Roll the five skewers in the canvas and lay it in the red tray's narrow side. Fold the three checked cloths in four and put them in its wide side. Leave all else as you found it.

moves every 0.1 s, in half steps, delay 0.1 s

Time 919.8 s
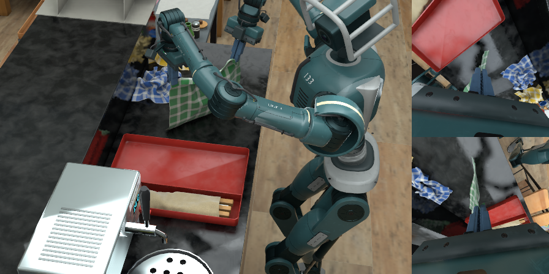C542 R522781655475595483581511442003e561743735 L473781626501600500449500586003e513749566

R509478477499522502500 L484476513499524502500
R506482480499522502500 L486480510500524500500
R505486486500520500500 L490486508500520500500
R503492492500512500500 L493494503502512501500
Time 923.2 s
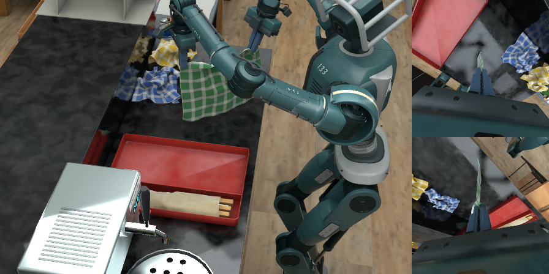C542 R536776662471595488568511428003e570735741 L482776640500600500467500594003e527747586

hold
hold
hold
hold
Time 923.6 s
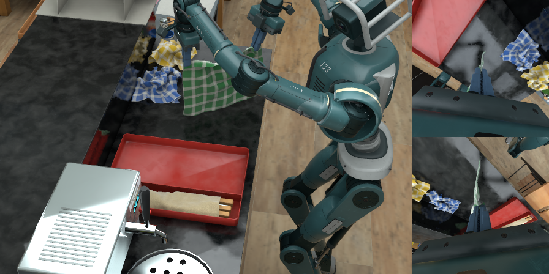C542 R538776664472595488568511428003e572735742 L483776641500600500467500594003e529747588

hold
hold
hold
hold
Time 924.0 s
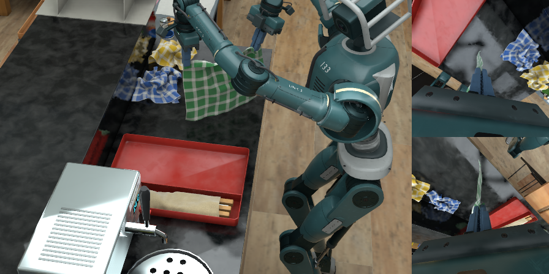C542 R538776663472595488568511428003e572735742 L483776641500600500467500594003e529747587

hold
hold
hold
hold
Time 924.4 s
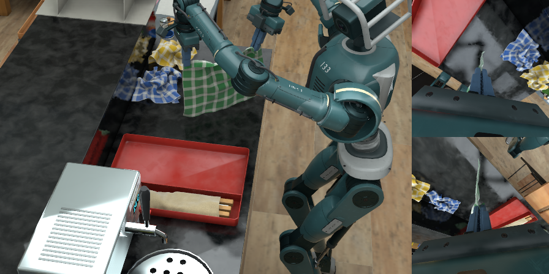C542 R538776664472595488568511428003e572735742 L483776641500600500467500594003e529747587

hold
hold
hold
hold
